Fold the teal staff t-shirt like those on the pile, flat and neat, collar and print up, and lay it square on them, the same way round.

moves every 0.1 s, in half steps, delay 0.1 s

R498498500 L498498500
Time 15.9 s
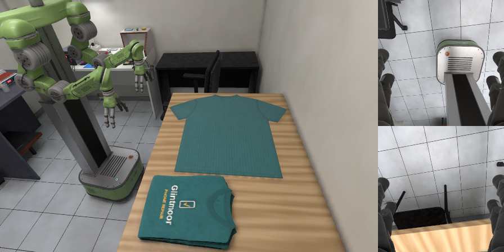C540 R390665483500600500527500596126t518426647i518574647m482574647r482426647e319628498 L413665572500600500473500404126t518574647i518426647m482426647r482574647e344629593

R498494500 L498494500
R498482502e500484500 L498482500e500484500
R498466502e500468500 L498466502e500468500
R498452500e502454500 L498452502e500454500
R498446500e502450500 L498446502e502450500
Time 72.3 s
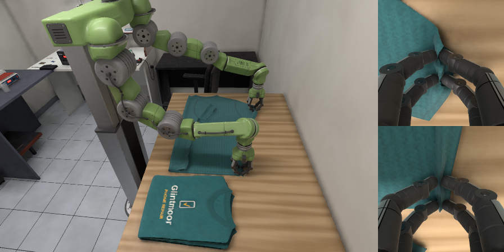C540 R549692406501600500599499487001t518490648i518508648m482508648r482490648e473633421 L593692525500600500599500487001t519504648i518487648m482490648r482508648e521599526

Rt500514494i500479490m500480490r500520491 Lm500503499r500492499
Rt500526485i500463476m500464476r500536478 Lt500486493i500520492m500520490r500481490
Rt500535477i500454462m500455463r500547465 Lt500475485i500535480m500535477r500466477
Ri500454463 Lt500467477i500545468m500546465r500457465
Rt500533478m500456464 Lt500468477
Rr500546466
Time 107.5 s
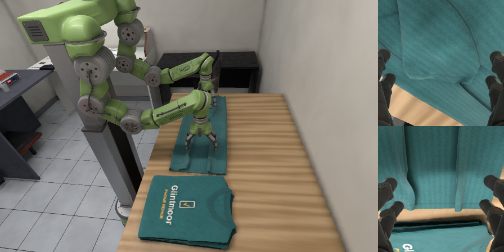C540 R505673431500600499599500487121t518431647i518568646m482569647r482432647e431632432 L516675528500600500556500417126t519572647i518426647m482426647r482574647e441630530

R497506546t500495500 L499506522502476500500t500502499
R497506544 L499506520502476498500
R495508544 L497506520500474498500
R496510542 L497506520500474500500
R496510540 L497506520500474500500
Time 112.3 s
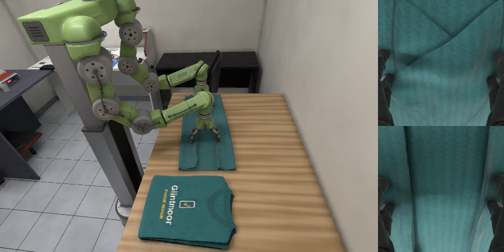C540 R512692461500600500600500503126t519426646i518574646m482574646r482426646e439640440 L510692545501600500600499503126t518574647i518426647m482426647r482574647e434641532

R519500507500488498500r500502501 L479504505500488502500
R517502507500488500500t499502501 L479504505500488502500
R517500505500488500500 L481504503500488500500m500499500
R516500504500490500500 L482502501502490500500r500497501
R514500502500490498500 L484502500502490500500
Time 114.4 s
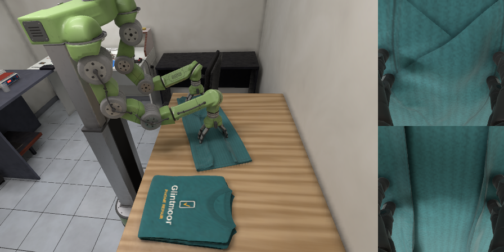C540 R523692463500600500597500526126t518426646i518573647m482573647r482426647e448636442 L501692545501600500597499526126t518574647i518426647m482426646r482575647e426642531

R516500500500488500500 L479502491500488502500t500500499
R516500500500486500500m500501500 L479504491500486500500i500501499r500497501
R518500501500486498500i500501500 L479504489500486500500
R518502503500486498500 L478502487500486500500t500500501r500496501
R518502503500486500500 L478502485500486502500t500500501
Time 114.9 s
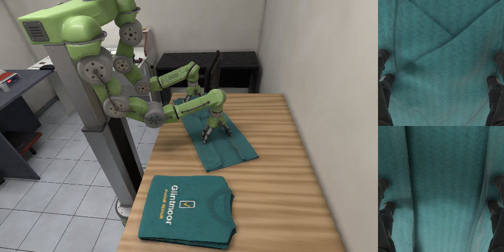C540 R527692464500600500593500536126t518426646i518575646m482574647r482426647e453634443 L497692543501600500593499536126t518574646i518427646m482427646r482575647e421642530

R518500501500486500500t500500501r500503500 L478502485500486502500i500499500m500499501
R520500501500486498500 L476504482500484502500
R520500501500484498500r500502500 L477504480500484500500
R520502501500484500500 L475502478500484500500
R520500501500484500500 L475502478500484502500m500501500
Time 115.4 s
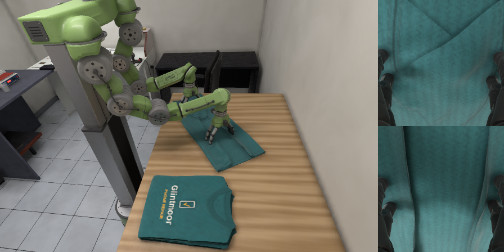C540 R533692465500600500587500549126t519425647i518575646m482574647r482427646e458631445 L492692539501600500587499549126t518574647i518426646m482425647r482574647e416642530

R520500503500484498500 L475504476500484502500
R520502503500482498500i500499501r500500501 L476504474500482500500
R520500503500482500500 L476504472500482500500i500500501r500497501
R520500503500482500500t500502500 L476502472500482502500
R518502501500484498500 L476504470500482502500r500497500
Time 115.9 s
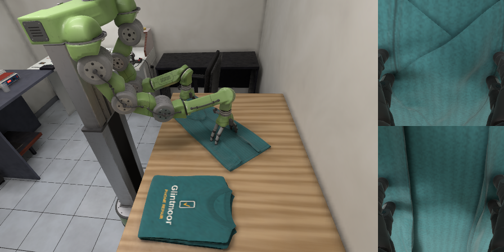C540 R538692466500600500579500562126t519426647i518574647m482574647r482426647e464628446 L486692532500600500579500562126t518574647i518426647m482426647r482574647e410642530

R516502498500482498500r500501500 L475504466500482500500m500500499
R516500498500482500500 L475502462500484500500
R517502496500482500500 L476504460500482500500r500498501
R517502495500482498500 L476504458500482500500
R515500494500482500500i500500499 L476502456500482502500i500500499r500499501
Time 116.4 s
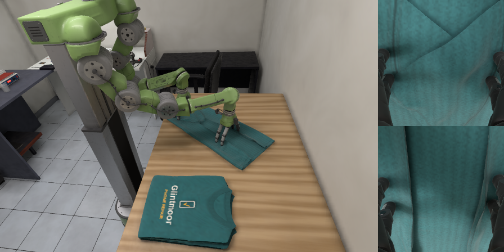C540 R543692465500600500568500574126t519427647i518574647m482574647r482426647e468625446 L481692523500600501568499573126t518574647i518426647m482426646r482574646e405643533

R513502494500484500500 L479502454500482502500
R513502494500484500500 L479502452500482500500m500500501
R511500494500482498500 L479502452498482500500
R509500493500482498500t499500500 L479502452498482500500i500499500
R509500495500484500500 L481502453500482500500
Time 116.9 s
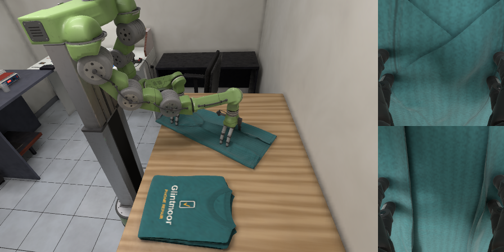C540 R547692464500600500555500583126t519427647i518574646m482574647r482426647e472622446 L476692511500600501555499583126t518574647i518426646m482426647r482574646e405643538

R510502498500484500500 L481502455500484500500
R508502499500482500500 L482502457498484502500
R506500501500482500500i500500501 L484502457500484502500m500501500r500498501
R506500501500484500500 L484504457500484500500
R506500501500486498500 L484502459500484500500
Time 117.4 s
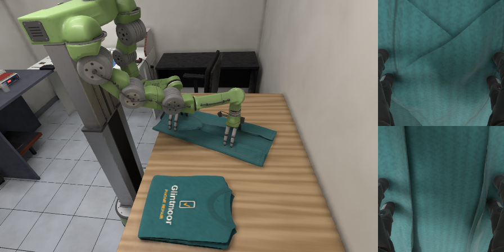C540 R549692464500600500542500591126t518426646i518575647m482574647r482426646e475619447 L472692500500600501542499591126t518574647i518426647m482426647r482574646e409644540

R504500503500486498500 L484502461500484502500r500497502
R502502502500484500500 L486504461500484502500
R502502502502484500500 L488502462500486500500t500499500
R502500502502486500500t500500501r500500501 L488502462500486500500
R500500502500486500500t501500501i500499500 L487502464500486500500m500499500
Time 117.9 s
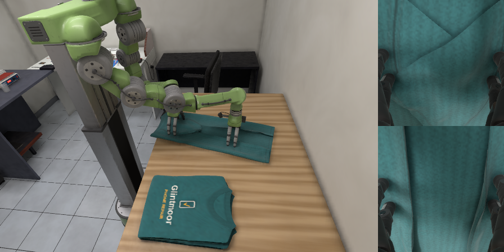C540 R550692465500600501530499595126t518426646i518574647m482574647r482426646e476618447 L469692490500600501530499595126t518574647i518426647m482427647r482575647e413646540

R500502502500486500500 L489502466500488502500
R500502502500488500500 L491504466500488502500
R500502502500488500500r500502500 L491504468500488500500r500496501
R497500504500488500500t500502500 L490502470500488500500
R497500504500490500500t499502500r500502500 L490502470500490502500r500496500
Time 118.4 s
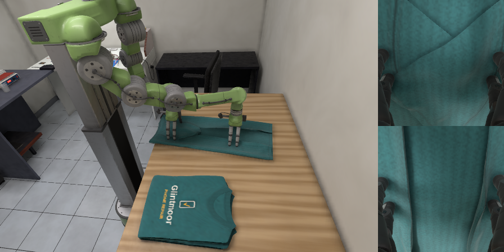C540 R551692466500600500519500598126t519425647i518574647m482574647r482426647e477617448 L467692482500600501519499598126t518574646i518426647m482426647r482574647e418647538

R498502502500490500500r500502500 L492502472500490502500r500497500
R498502502500490498500 L493502477500490500500
Rm500499500 L494502485
Lr500498501
Lr500499501
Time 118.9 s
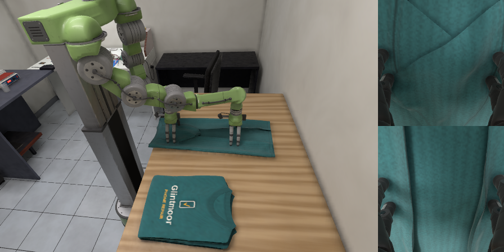C540 R551692466500600500513500599126t518426647i518574647m482574646r482426646e477617448 L466692477500600500513500599126t518574646i518426647m482426647r482573647e420647536

Rr500501501 Lt500501500
hold
Rr500501501 Li500501500m500501500
Lr500499501
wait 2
Lt500499500
Lr500499500
Li500499500
hold
Rt500501500 Lm500499500
Rt500501500
Rt501500500
Rt500500501m500500501 Lr500500501
Rt500500501r500501500 Li500501500m500501500r500501500
Rr500501500 Lr500500499
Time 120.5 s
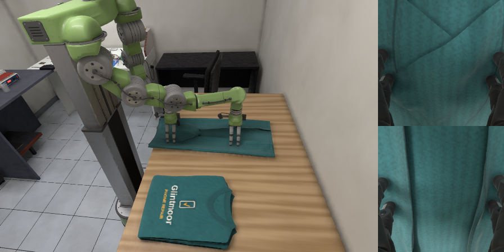C540 R551692466500600500513500599126t519426647i518574647m482574647r482426647e477617448 L466692477500600500513500599126t518574646i518426646m482426647r482574647e420647535

Rr500501500 Lr500500499
Rt500500499r500500501 Li500500501
Rr500500501 L498502500
Rm500500499r500500501 Lr500499501
Rr500501500
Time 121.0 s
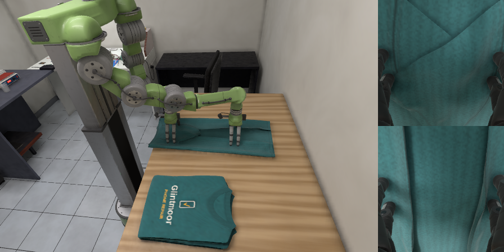C540 R551692466501600500513500599126t519426646i518574647m482574647r482426647e477617448 L466692477500600500513500599126t518574646i518426647m482426646r482574646e420647535

Rt499500500 Lm500500501
Rr500500499
hold
Li500500499
hold
Rt500501501r500501500
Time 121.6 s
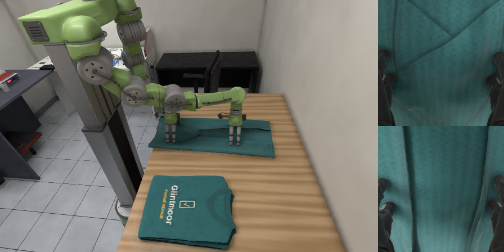C540 R551693466500600500513500599126t518425646i518574647m482574646r482426646e477617448 L466692477500600500513500599126t518574646i518426647m482426647r482574646e420647535

Lt500500501
Rt500502501
Lm500500499r500498501
Rt501502501r500501501
Rm500499501
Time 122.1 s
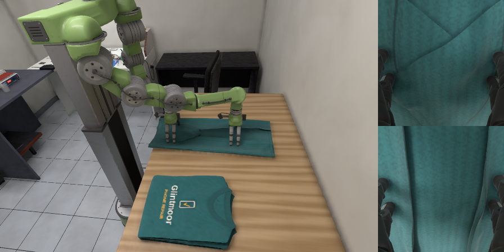C540 R551692466500600500513500599126t518426647i518574647m482574646r482426646e477617448 L466692477500600500513500599126t518574647i518426646m482426647r482574647e420647535

Lt500500499
hold
hold
Rt500501500
Lm500501500
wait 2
Li500500501m500501501
hold
Rt499501500
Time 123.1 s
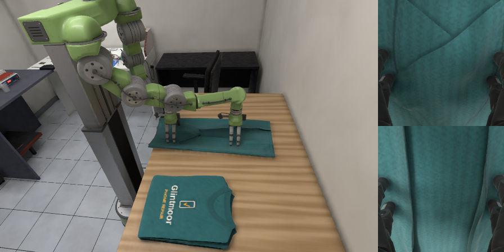C540 R551692466501600500513500599126t519426647i518574647m482574647r482426647e477617448 L466692477500600501513499599126t518574646i518426647m482426646r482574647e420647535

Li500501500
hold
Rt500501501 Lr500498500
R496500499
R492500501t500502501 L492502501
R486502502 L488502502
R480502501 L481502503
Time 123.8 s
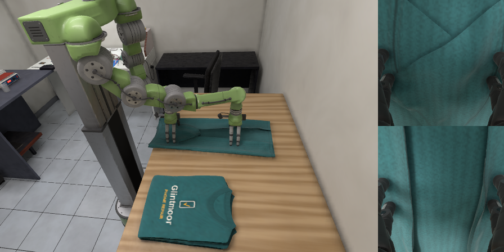C540 R550692466501600500513500599126t518427647i518574647m482574647r482426647e475618448 L466692477500600500513500599126t518574646i518426647m482426647r482574646e419647536

R475500502 L477502503r500499501
R473500502 L475502504
R473502502t501501500m500500499 L473502504
R473502502t501500500 L473504504500500502500
R473502504 L473504504
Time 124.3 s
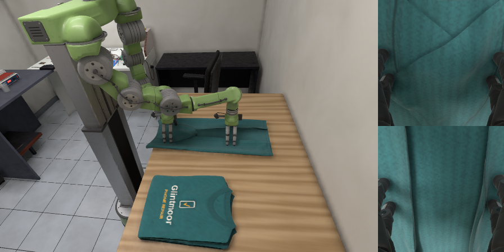C540 R545692467501600500513500599126t518427647i518574647m482574647r482426647e469623447 L460692478500600500513500599126t518574646i518426647m482426647r482574647e418647540

R473502504 L473502504
R475502502 L475502502m500500501
R480502501m500500501r500499500 L479502503
R484500502t500501501 L484502502
Lt500500501m500501500
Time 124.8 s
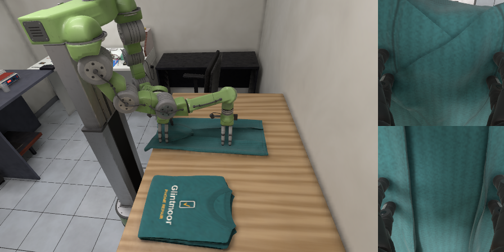C540 R540692468501600500513500599126t519426647i518574647m482575646r482426647e465626447 L455692478500600500513500599126t518574646i518426647m482425647r482574647e417647543

R494502501t500502501 L494504501i500499500
Rm500499500r500501500 Li500499500m500501500
Rt501501500 Li500500499
Lt500500499i500501500
Lm500502500
hold
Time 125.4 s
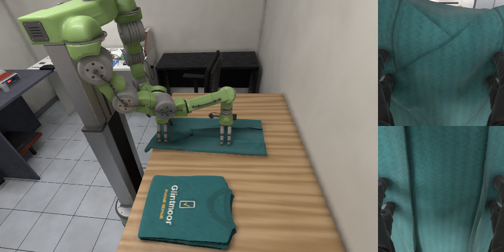C540 R539692468501600500513500599126t519426647i518574647m482574646r482426647e464626447 L455692478500600500513500599126t518574647i518426646m482425647r482574647e416647543

hold
Rt499500500
Rm500499501 Lt500499500
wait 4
Lt501500501i500501501m500501501
hold
Rm500499500r500502501 Lt500499501i500502501m500503501
R496498499t500506500i500494500m500494500r500507500 L496498501t500493500i500507500m500508500r500494500
R496490499t500512500i500488500m500488500r500512500 L496492501t500488500i500512500m500512500r500488500
R496484499500498502500t500512500i500488500r500511500 L498486500500502500500m500512500r500488500
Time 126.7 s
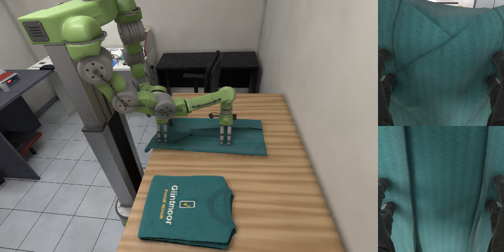C540 R539692468500600500513500599126t518429647i518571647m482571647r482430647e464626447 L455692478500600500513500599124t519570647i518430647m482430647r482571647e416647543

R498480500t500510500i500489500m500490500r500511500 L498482498t500491500i500511500m500511500r500489500
R498478500t500506500i500489500m500490500r500511500 L498482500t500494500i500511500m500511500r500489500
R498480498500498498500t500505500i500489500m500490500r500511500 L500480500500502500500t500495500i500511500m500511500r500489500
R498478498t500505500i500489500m500490500r500511500 L502478498t500495500i500511500m500511500r500489500
R498478500500498500500t500506500i500489500m500490500r500511500 L502478498500502500500t500494500i500511500m500511500r500489500
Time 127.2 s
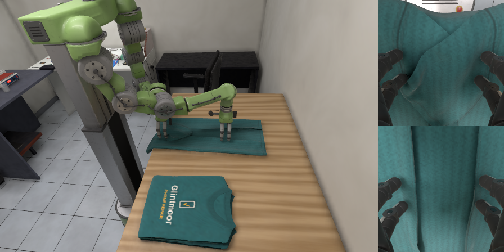C540 R539687468500600500511500599093t518443647i518553647m482554647r482447647e464625447 L455687478500600500515500599094t519557647i518447647m482448647r482553647e417645542

R498478500t500507500i500489500m500490500r500511500 L502480498500504500500t500492500i500511500m500512500r500489500
R500478500500494500500t500508500i500489500m500490500r500511500 L502480500500506500500t500492500i500511500m500512500r500488500
R499478496500488500500t500509500i500488500m500489500r500512500e502498500 L507478505500510500500t500491500i500511500m500512500r500488500e501480496
R499478492500480500500t500509500i500488500m500489500r500512500 L515478510502518500500t500491500i500512500m500511500r500488500
R500476484500476500500t500509500i500495500m500488500r500505500 L526478518500524500500t500491500i500505500m500505500r500495500
